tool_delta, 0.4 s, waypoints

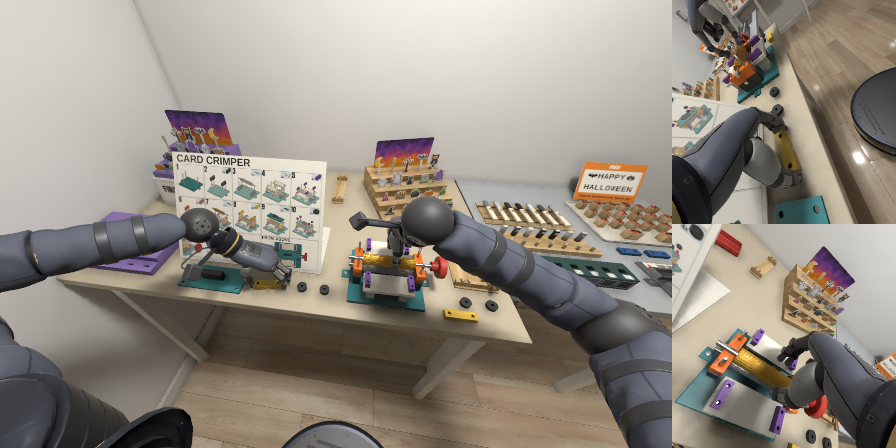R 141 413 355, 4 100 0, 14 0 99, 39, tips 15 20 124, 24 74 126, 7 74 125, -10 40 66, -22 39 59. L -178 507 331, 0 100 0, -100 0 -3, 67, tips 15 -6 125, 23 -87 126, 6 -87 125, -10 -40 60, -21 -40 55. Base. Camera 522, 0 67 74, 100 0 0

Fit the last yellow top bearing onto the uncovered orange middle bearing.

R452476471500501446544t500478500i500523500m499522500r500500500l500500499 L500500495500500500485t501475498i499513500m500513498r500499496l500499497 B500500500
